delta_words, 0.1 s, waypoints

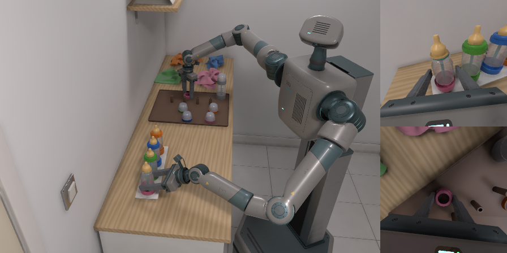R -5 1091 1938, 0 100 0, 63 0 -77, 57. L -182 1053 1105, -87 42 27, 29 0 96, 76. Base. Camera 1111, 0 57 82, 100 -1 0

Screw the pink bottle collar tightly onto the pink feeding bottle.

R left 7 up 73 near 33 ccw 17 close 3 L right 0 tipaway 0 close 14 B500500500
